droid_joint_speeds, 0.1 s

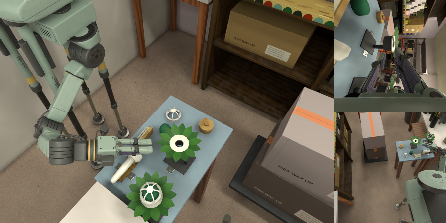R joints 91 57 -50 106 -68 73 -126, 696 -230 970, 72 65 -25, 20 15 97, 23. Torso joints 564. Base. Camera 960 -496 1669, -33 49 -81, 84 54 -1

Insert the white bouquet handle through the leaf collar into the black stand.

[0.20, 0.32, -0.14, 0.33, -0.36, 0.00, 0.76, 0.49, 0.000, 0.000, 0.000, 0.00]
